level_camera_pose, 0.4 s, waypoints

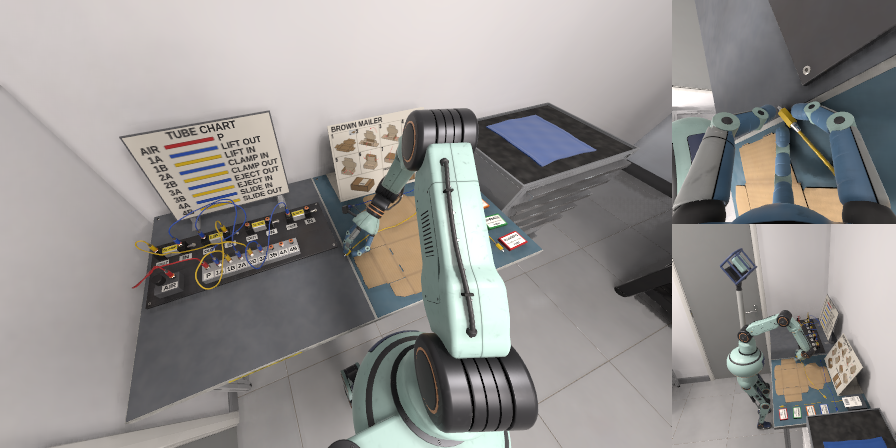R 47 691 405, -52 67 -53, 47 74 48, 23, tips 0 -19 147, 18 8 147, -18 8 147. Base. Head -20 53. Camera 709, 0 80 60, 100 0 0
R512673351448567447547574548023t500500500i500500500m500500500 B500500500 E500500

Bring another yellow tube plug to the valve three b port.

R512673352448567447547575548030t500536478i459478467m542478467 B500499500
